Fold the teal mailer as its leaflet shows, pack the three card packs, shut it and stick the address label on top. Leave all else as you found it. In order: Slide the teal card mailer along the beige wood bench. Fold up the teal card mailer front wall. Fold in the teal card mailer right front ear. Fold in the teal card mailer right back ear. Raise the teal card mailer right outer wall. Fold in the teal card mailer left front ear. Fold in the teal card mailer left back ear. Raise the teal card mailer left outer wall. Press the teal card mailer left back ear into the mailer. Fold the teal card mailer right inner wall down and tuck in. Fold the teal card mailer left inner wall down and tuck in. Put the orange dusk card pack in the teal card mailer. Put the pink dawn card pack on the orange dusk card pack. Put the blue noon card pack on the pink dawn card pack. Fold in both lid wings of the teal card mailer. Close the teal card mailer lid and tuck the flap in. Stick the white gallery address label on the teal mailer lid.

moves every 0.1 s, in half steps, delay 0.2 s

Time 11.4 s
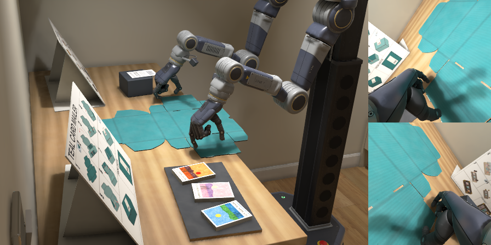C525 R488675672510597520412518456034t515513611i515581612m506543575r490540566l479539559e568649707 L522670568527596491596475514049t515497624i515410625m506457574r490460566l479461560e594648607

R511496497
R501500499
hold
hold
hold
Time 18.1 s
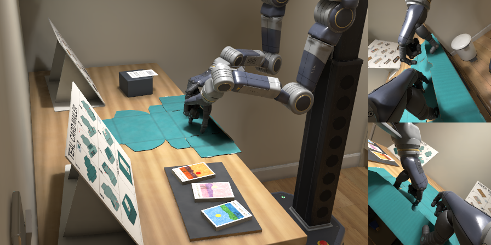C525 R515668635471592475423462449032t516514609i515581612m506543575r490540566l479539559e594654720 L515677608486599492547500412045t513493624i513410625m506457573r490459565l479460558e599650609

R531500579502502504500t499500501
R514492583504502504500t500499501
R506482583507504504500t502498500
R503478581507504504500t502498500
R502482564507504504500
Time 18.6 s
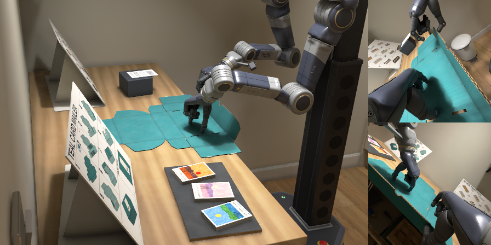C525 R524665655464591480423459451033t513514611i515581612m506543575r490540566l479539559e616649729 L515677608486599492547500412045t513493624i513410625m506457573r490459565l479460558e599650609

R499492531
hold
hold
hold
hold
hold
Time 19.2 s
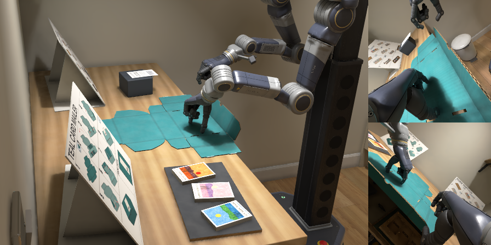C525 R524662666462591484423459451034t515513611i515581612m506543575r490540566l479539559e624645732 L515677608486599492547500412045t513493624i513410625m506457573r490459565l479460558e599650609

hold
R500502497
hold
R499502499
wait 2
R477522493503498497500
R457540485503498494500
R446532479504498493500
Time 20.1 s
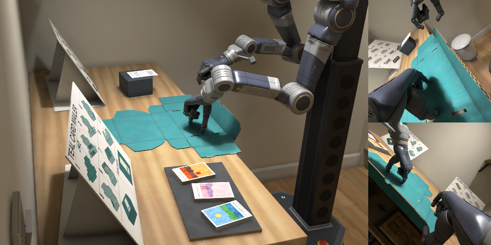C525 R524663666462591485423459451034t515513611i515581612m506543575r490540566l479539559e624645732 L515677608486599492547500412045t513493624i513410625m506457573r490459565l479460558e599650609

R443516476507500490500
R446504465509500487500
R451494453511500485500
R466492442510500482500
R479496436509500481500
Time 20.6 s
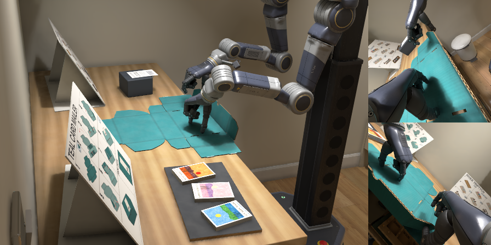C525 R510668659471595490420470448035t515512611i515581612m506543575r490540566l479539559e606652724 L515677608486599492547500412045t513493624i513410625m506457573r490459565l479460558e599650609

R487508437506498481500t500501500
R491524441502498480500
R507530447503500479500
R527530452506500478500
R540528464509500481500t502500501
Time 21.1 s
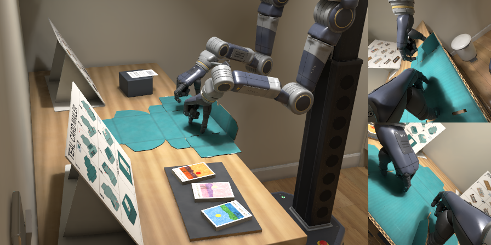C525 R506671643490599496416489446034t514513611i515581612m506543575r490540566l479539559e583653713 L515677608486599492547500412045t513493624i513410625m506457573r490459565l479460558e599650609

R547526478510500482500
R531516490507500490500
R504504496503498497500
R461490487500488508500
R422478476501476517500t501499499
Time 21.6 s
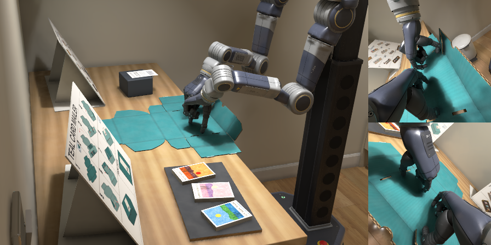C525 R516677637504600503416505446034t515513612i515581612m506543575r490540566l479539559e578652709 L515677608486599492547500412045t513493624i513410625m506457573r490459565l479460558e599650609

R408476477501470520500t500500499
R410478487500470521500
R423484511501470523500t499500500
R438490533504470522500
R447494547505470521500
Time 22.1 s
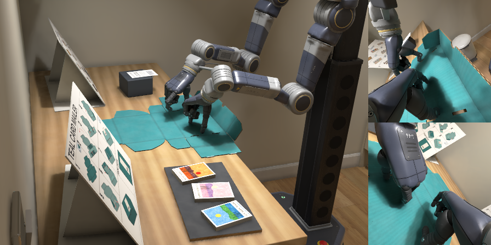C525 R494671633487599503432493427034t516513611i515581612m506543575r490540566l479539559e568649704 L515677608486599492547500412045t513493624i513410625m506457573r490459565l479460558e599650609

R450494552505470521500
R452500554504470520500
R453510555501468520500
R458532553497466516500
R463548547491468510500
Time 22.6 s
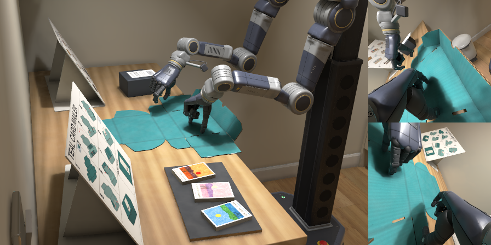C525 R479670646467594500458486410034t515513611i515581612m506543575r490540566l479539559e565648710 L515677608486599492547500412045t513493624i513410625m506457573r490459565l479460558e599650609

R477542528493482505500
R493528507499494501500
R501514496
R503508497500500500500
hold
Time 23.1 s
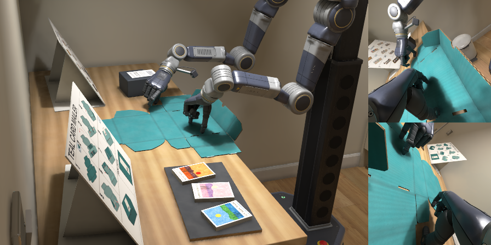C525 R472679654462592490476479405034t515513611i515581612m506543575r490540566l479539559e565648714 L515677608486599492547500412045t513494624i513410625m506457573r490459565l479460558e599650609

hold
R504504490
R506502484
R506502481t502499501
R506502484
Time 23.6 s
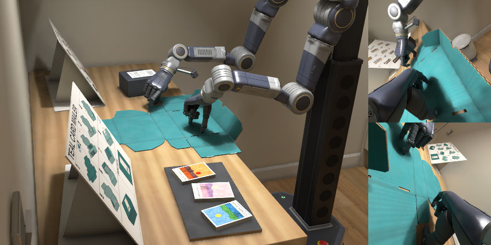C525 R473679653462592490476479405034t514513610i515581612m506543575r490540566l479539559e565649714 L515677608486599492547500412045t513494624i513410625m506457573r490459565l479460558e599650609

R504504487t502499501
R505504488
Rt503500501
hold
R502500491499500499500t504501500
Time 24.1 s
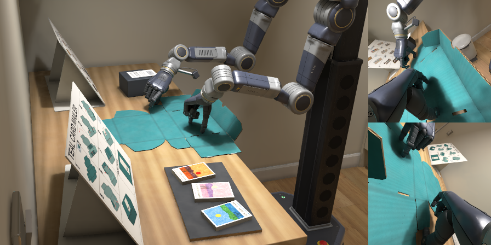C525 R474678651462592490476479405036t513511612i515581612m506543575r490540566l479539559e565648714 L515677608486599492547500412045t513494624i513410625m506457573r490459565l479460558e599650609

R504494493494500500500t505502500
R504484493490500502500
R505476491487500502500t505503499
R508470488487500502500t505504498
R509468484486500504500t505505498
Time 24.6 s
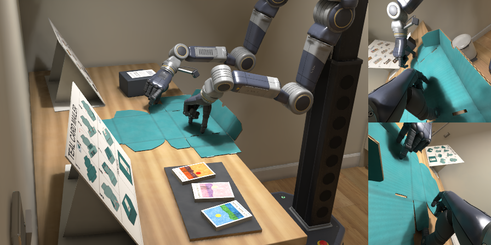C525 R474676651461591485476475406037t514510613i515581612m506543575r490540566l479539559e565649714 L515677609486599492547500412046t513494624i513411625m506457573r490459565l479460558e599650609

R509466478485500502500t505505497
R510470477489500501500t505505497
R505482491499500499500t506505498
R496504510511500497500
R490538520521500495500
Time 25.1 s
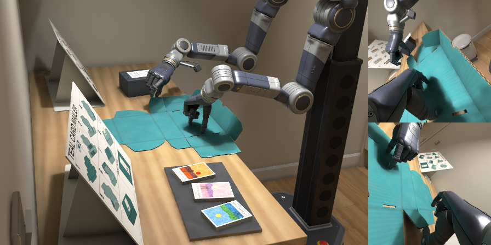C525 R475667648459588476477465409034t516513610i515581612m506543575r490540566l479539559e567649714 L515677609486599492547500412046t513494624i513411625m506457573r490459565l479460558e599650609

R491566519522500493500t500501500
R496550510514500496500t499500500
Rt498499500
Rt497498501
R500500497t497498501
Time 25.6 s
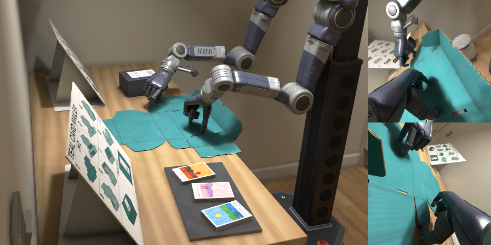C525 R473677653462592489476479405032t519515610i515581612m506543575r490540566l479539559e565648714 L515677608486599492547500412045t514493624i513410625m506457573r490459565l479460558e599650609

Rt498498501
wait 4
R500498500
hold
hold
hold
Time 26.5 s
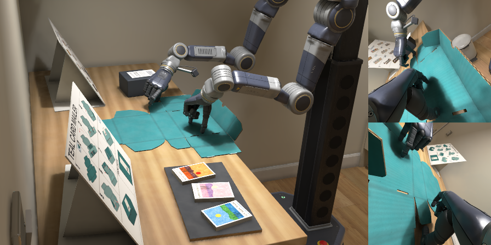C525 R473677653462592489476479405034t515512611i515581612m506543575r490540566l479539559e565648714 L515677608486599492547500412045t513494624i513410625m506457573r490459565l479460558e599650609

R501506490
R503508481
R506504478
R507498474
R510480468497500500500
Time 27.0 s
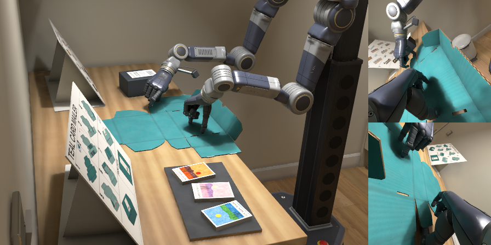C525 R474678651462592489476479405035t515512611i515581612m506543575r490540566l479539559e565648714 L515677608486599492547500412045t513494624i513410625m506457573r490459565l479460558e599650609

R511460464493500502500
R515454460489500503500
R517460451486498504500
R520474445487500502500t501502500
R521486441489500503500
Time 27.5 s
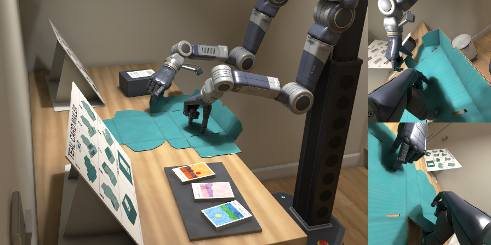C525 R477670641461590483477473407035t515511611i515581612m506543575r490540566l479539559e564648712 L515677608486599492547500412045t513494624i513411625m506457573r490459565l479460558e599650609

R518504441493500502500
R518522444
R514536451503500500500
R511544461506500500500
R506530478506500500500
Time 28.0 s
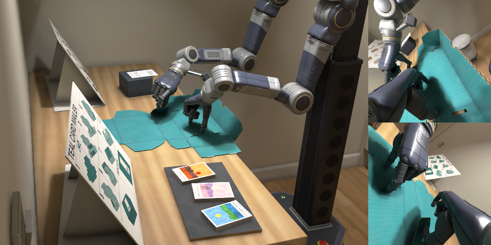C525 R482670625460589477478466409034t515512611i515581612m506543575r490540566l479539559e565648709 L515677608486599492547500412045t513494624i513410625m506457573r490459565l479460558e599650609

R501506496
R495472514501500496500
R492442533504500493500
R496432550502506491500
R503438562501516493500t500499500
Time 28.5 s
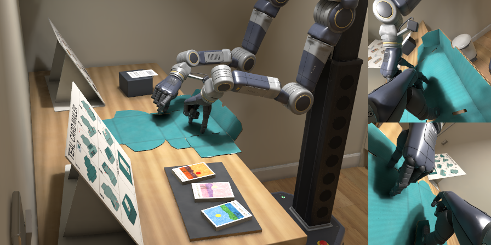C525 R483671624462590481477470407034t515513611i515581612m506543575r490540566l479539559e564647707 L515677608486599492547500412045t514494624i513410625m506457573r490459565l479460558e599650609

R520454571497524495500
R531468579494528497500
R540484576493530499500
R544496571490532502500
R546502568489534503500
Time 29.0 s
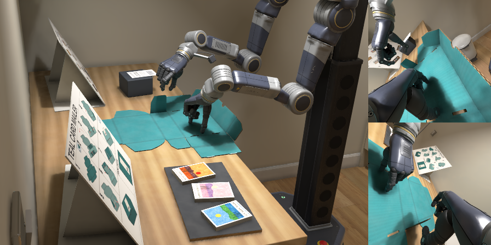C525 R487657643462591485459469414034t515512611i515581612m506543575r490540566l479539559e571650711 L515677608486599492547500412045t513494624i513410625m506457573r490459565l479460558e599650609

R548504567490534502500
R548506567490532502500
R548510567492532503500
R547520564492532506500
R549534560491532508500
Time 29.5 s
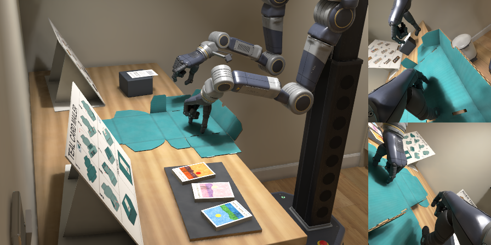C525 R500657663456589489435460435034t515512611i515581612m506543575r490540566l479539559e598654719 L515677608486599492547500412045t513494624i513410625m506457573r490459565l479460558e599650609

R550552552491530508500
R545560543493526507500
R527542521497516506500
R509514502
hold
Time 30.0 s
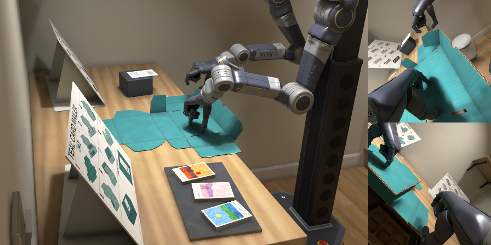C525 R513669678448585495424451458034t515512611i515581612m506543575r490540566l479539559e628644724 L515677608486599492547500412045t513493624i513410625m506457573r490459565l479460558e599650609

hold
hold
hold
R496520499
R493540496
R491548498
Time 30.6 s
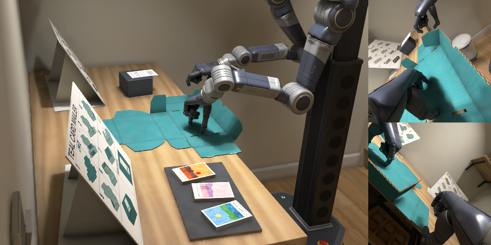C525 R514670678447585495424450459034t515512611i515581612m506543575r490540566l479539559e631643722 L515677608486599492547500412045t513493624i513410625m506457573r490459565l479460558e599650609

R490546496
R481536494
R472522489
R467504486501498499500
R465484488505498497500
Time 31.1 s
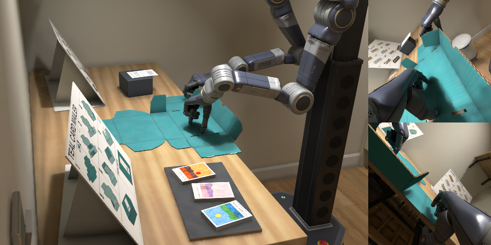C525 R510681677447585496424450459034t515512611i515581612m506543575r490540566l479539559e629644720 L515677608486599492547500412045t513493624i513410625m506457573r490459565l479460558e599650609

R479460487512490495500
R496440483518482495500
R507440477518474498500
R510450474515470498500
R511458472511466497500
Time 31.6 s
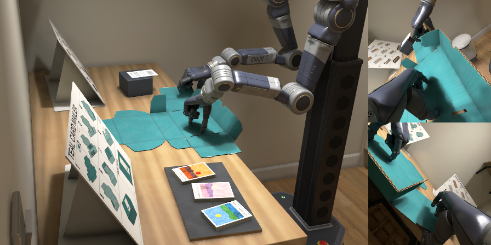C525 R505672673450586499427457447035t516512611i515581612m506543575r490540566l479539559e618649722 L515677608486599492547500412045t513494624i513410625m506457573r490459565l479460558e599650609

R511462470507466498500
R512466465506466500500
R515470462505464497500t499501499
R516474458504464496500
R513476455504466496500
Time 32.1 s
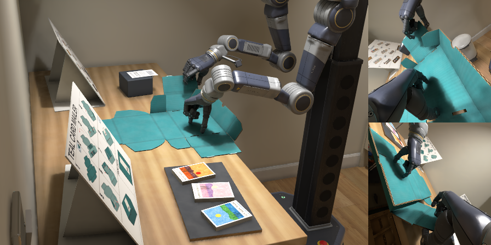C525 R509661665452587491448464423035t515512611i515581612m506543575r490540566l479539559e610651724 L515677608486599492547500412045t513493624i513410625m506457573r490459565l479460558e599650609

R513478450504466493500t500501500
R515480444505466491500
R514478440508470491500
R507470444511476491500t500502499
R493442475511486488500
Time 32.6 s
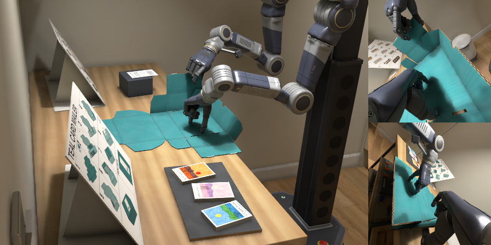C525 R514655651462591481475470408036t515511611i515581612m506543575r490540566l479539559e596654719 L515677608486599492547500412045t513494624i513410625m506457573r490459565l479460558e599650609

R484424509506498487500
R485448516502502491500
R495484506501502496500
hold
Rt501499501
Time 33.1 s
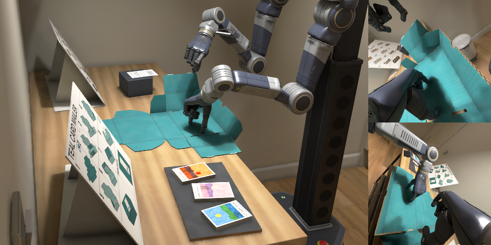C525 R513641648471594484480478405034t515513610i515581612m506543575r490540566l479539559e576652710 L515677608486599492547500412045t513494624i513410625m506457573r490459565l479460558e599650609

hold
hold
R499502499
R499504499
hold
hold
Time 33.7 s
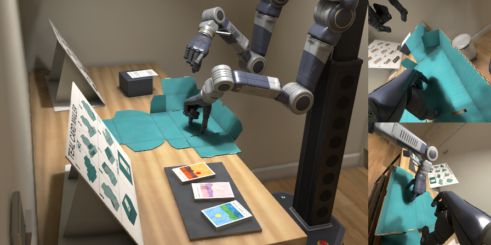C525 R513641648472595484480478405035t516512611i515581612m506543575r490540566l479539559e575652710 L515677608486599492547500412045t513494624i513410625m506457573r490459565l479460558e599650609

hold
Ri500501502
Rt500496506i501507508m500501511
Rt503487511i503516512m499511531
Rt498480511i507520509m499539546
Rt497481506i506515504m501559537
Rt501488501i505507501m502544518
Rt501496499i503502500m502527502
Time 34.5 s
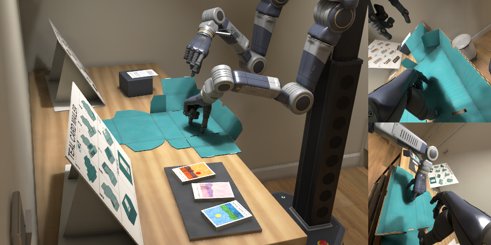C525 R513641648472595484480478405062t517499622i518598624m505555608r490540566l479539559e576652710 L515677608486599492547500412045t513494624i513410625m506457573r490459565l479460558e599650609

Rm500511499
Rt499499500
Ri500501500
hold
R500502494503494494500t500512501i500492501m500491500 L509506492502498491500t502494498i502506501m500500499
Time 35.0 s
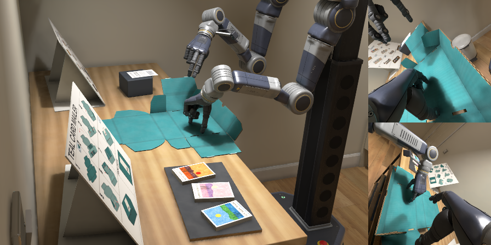C525 R513641648472595484480478405096t516488623i524605624m506606625r490540566l479539559e576652710 L515677608486599492547500412045t513494624i513410625m506457573r490459565l479460558e599650609

R498506487511486485500t500514502i500487501m500488500 L513464482506492487500t503482496i503518500m500500497r500500498l500500498
R495506485517482478500t500514501i500490500m500488500 L513420474509488487500t503471493i504532497r500500497
R501506484519480476500i500495498m500495500 L514398472509486487500t503475493i503527495m500500497l500500497
R501512484516478479500i500500499m500496500 L520414478508482491500t499518501i499481500m500500499r499500500l501500500
R501510490511486488500t500495499i500499500m500496500 L516456491505486497500t498524499i498478494m500500504r500500504l500501503
